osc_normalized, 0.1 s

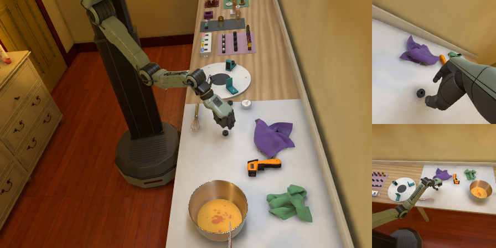R 633 504 72, 0 0 -100, 75 66 0, 29, tips 19 23 148, 19 90 150, 8 52 90, -14 48 80. Base. Camera 1621 336 1074, -72 -1 -70, 12 98 -14

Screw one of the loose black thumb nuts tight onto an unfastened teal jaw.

[-0.011, 0.011, -0.085, 0.000, 0.000, 0.000, 0.50, 0.000, 0.000, 0.000, 0.000, 0.000, 0.000, 0.000, 0.000, 0.000, 0.000, 0.000, 0.000, 0.000, 0.000, 0.000]
